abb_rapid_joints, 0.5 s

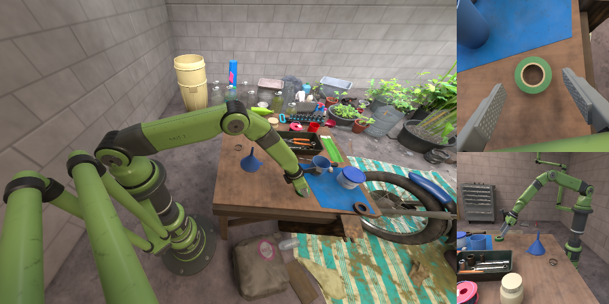R joints 34 71 69 -3 9 -2, 532 -357 52, 44 -30 -85, -55 -83 0, 83. Camera 50 -419 666, 43 52 -74, 77 -64 0
MoveAbsJ [33.8,71.1,68.8,-3.2,9.4,-1.7], vmax, fine, tool0;
g_MoveTo 83.0;

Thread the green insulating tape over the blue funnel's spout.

MoveAbsJ [33.8,79.2,57.0,-4.2,13.9,-3.0], vmax, fine, tool0;
